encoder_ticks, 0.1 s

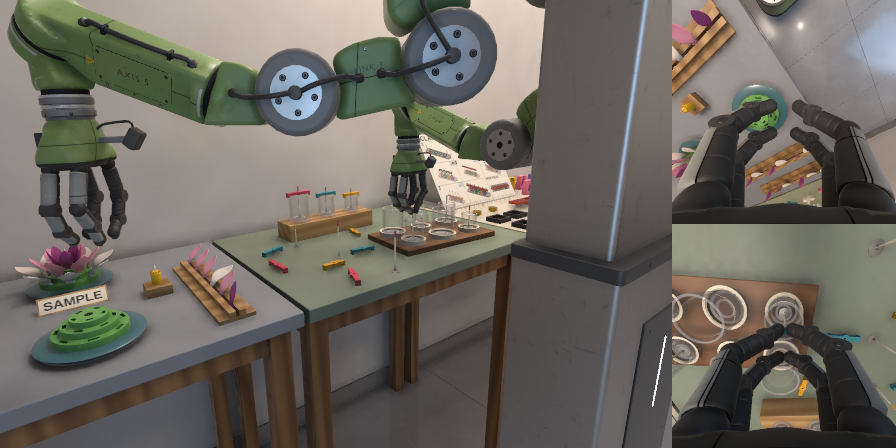R joints 1 -18 54 75 121 147 30, 449 -204 908, -2 0 -100, 1 100 0, 0, tips 18 -6 147, 18 10 147, -18 7 146, -18 -7 146. L joints 53 -24 92 45 120 148 30, 319 514 1006, 0 0 -100, -80 60 0, 16, tips 18 16 146, 18 -16 146, -18 -16 146, -18 16 146. Torso joints 772. Base. Camera -314 540 1149, 80 -54 -26, -56 -82 -4
2062,1839,2665,2903,3423,3719,2390,0,18,-6,147,18,10,147,-18,7,146,-18,-7,146,2650,1771,3097,2557,3410,3731,2388,16,18,16,146,18,-16,146,-18,-16,146,-18,16,146,772,0,0,2048

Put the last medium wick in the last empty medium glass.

2063,1838,2661,2907,3427,3714,2393,0,18,-4,146,18,6,146,-18,5,146,-18,-6,146,2650,1771,3097,2557,3410,3731,2388,16,18,16,146,18,-16,146,-18,-16,146,-18,16,146,772,0,0,2048
